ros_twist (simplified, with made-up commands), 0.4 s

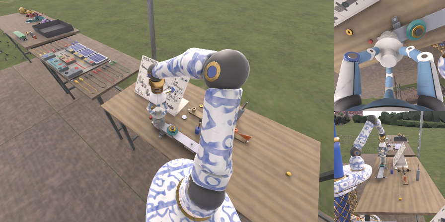R 498 59 178, 0 1 -100, -97 25 0, 50, tips 0 -33 147, 29 17 146, -29 16 146. Base. Head -14 50. Camera 14 132 756, 62 -16 -77, -25 -97 0

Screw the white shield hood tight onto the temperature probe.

twist: {linear: {x: -0.003, y: 0.003, z: 0.000}, angular: {x: 0.01, y: 0.00, z: 1.68}}
gripper: {position: 0.050}
thumb: {thumb_x: 0.000, thumb_y: 0.000, thumb_z: 0.000}
index: {index_x: 0.000, index_y: 0.000, index_z: 0.000}
middle: {middle_x: 0.000, middle_y: 0.000, middle_z: 0.000}
cmd_vel: {linear: {x: 0.000, y: 0.000}, angular: {z: 0.000}}
head: {pan: 0.00, tilt: 0.00}
